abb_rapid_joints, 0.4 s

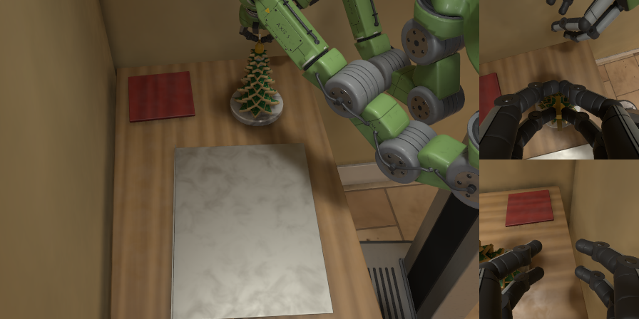R joints 61 -23 90 70 88 -127 98, 441 -498 1074, 77 -1 -64, -2 -100 0, 38, tips 18 -27 146, 18 27 146, -18 27 147, -18 -27 146. L joints -45 64 41 14 69 -125 86, 475 -343 1126, -10 -49 -87, -98 20 0, 0, tips 18 6 146, 18 -7 146, -18 -10 146, -18 10 146. Torso joints 639. Base. Camera 561 802 2013, -2 -63 -78, -100 2 1
T_ROB_R: MoveAbsJ [60.6,-22.9,90.3,69.6,87.7,-127.3,98.0], vmax, fine, tool0;
T_ROB_R: g_MoveTo 38.0;
T_ROB_R: Set_thumb [18.4,-26.9,146.4];
T_ROB_R: Set_index [18.4,27.1,146.5];
T_ROB_R: Set_middle [-18.4,27.2,146.7];
T_ROB_R: Set_ring [-18.4,-27.3,146.3];
T_ROB_L: MoveAbsJ [-44.8,64.2,40.6,14.2,68.9,-125.0,85.8], vmax, fine, tool0;
T_ROB_L: g_MoveTo 0.0;
T_ROB_L: Set_thumb [18.4,5.8,146.2];
T_ROB_L: Set_index [18.4,-7.0,145.9];
T_ROB_L: Set_middle [-18.4,-9.6,145.9];
T_ROB_L: Set_ring [-18.4,9.6,146.3];
Set_torso [638.9];
Set_base [0.0,0.0,0.0];

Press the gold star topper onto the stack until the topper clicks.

T_ROB_R: MoveAbsJ [60.6,-22.9,90.2,69.6,87.6,-127.2,98.0], vmax, fine, tool0;
T_ROB_R: g_MoveTo 37.9;
T_ROB_R: Set_thumb [18.4,-26.5,146.4];
T_ROB_R: Set_index [18.4,26.7,146.6];
T_ROB_R: Set_middle [-18.4,27.1,146.8];
T_ROB_R: Set_ring [-18.4,-27.2,146.4];
T_ROB_L: MoveAbsJ [-44.8,64.5,40.5,14.0,69.0,-125.1,85.9], vmax, fine, tool0;
T_ROB_L: g_MoveTo 29.9;
T_ROB_L: Set_thumb [18.4,25.4,147.2];
T_ROB_L: Set_index [18.4,-25.3,147.0];
T_ROB_L: Set_middle [-18.4,-25.8,147.0];
T_ROB_L: Set_ring [-18.4,25.3,146.7];
